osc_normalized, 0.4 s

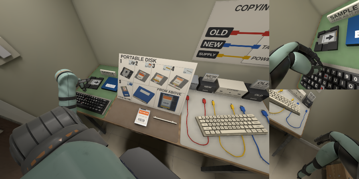R 299 -479 172, 0 0 -100, 100 0 0, 81, tips 13 -10 103, 18 89 104, 3 90 105. L 213 610 98, 1 0 -100, -35 -94 -1, 11, tips 13 -27 105, 20 -51 105, 5 -51 105. Base. Head 39 43. Camera 126 52 551, 46 46 -76, 63 -77 -9

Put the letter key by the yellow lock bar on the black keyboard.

[0.000, 0.000, 0.000, 0.000, 0.000, 0.000, -1.00, 0.000, 0.000, 0.000, 0.000, 0.000, 0.000, 0.000, 0.000, 0.000, -0.322, 0.000, -0.125, 0.011, 0.000, 0.673, 1.00, 0.010, 0.003, 0.009, 0.000, 0.000, 0.000, 0.000, 0.000, 0.000, 0.000, 0.000, 0.000, 0.000, 0.000]
